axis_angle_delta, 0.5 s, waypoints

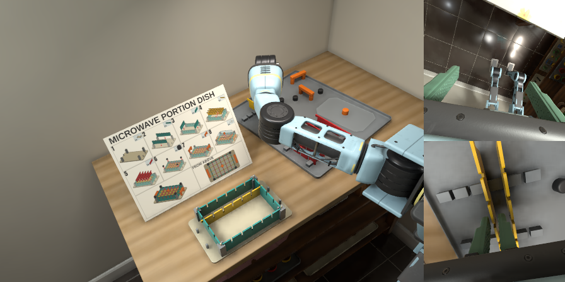R -41 -806 43, 1 0 -100, -100 4 -1, 14. L 387 193 248, 0 0 -100, 0 -100 0, 110. Base. Camera 695 -97 905, -39 -60 -70, -76 64 -13

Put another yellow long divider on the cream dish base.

right position: 0.0 0.0 -0.7; rotation: -0.05 0.98 0.21 0.1; gripper: 0.0
left position: 0.0 0.0 0.0
base: 0.0 0.0 0.0
